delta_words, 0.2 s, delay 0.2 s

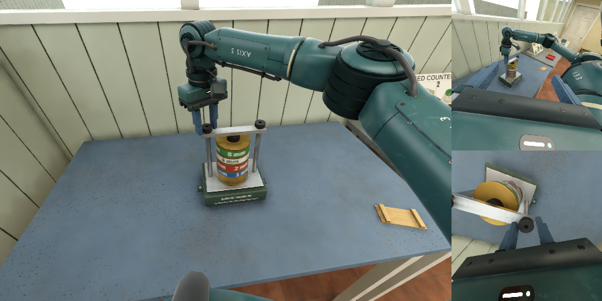R -52 293 448, 1 100 0, -77 1 -63, 37. L -297 56 85, 77 16 61, 62 3 -79, 110. Base. Head -8 40. Camera 547, 0 64 77, 100 0 0

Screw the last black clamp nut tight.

R right 0 cw 1 close 22 L right 0 B500500500
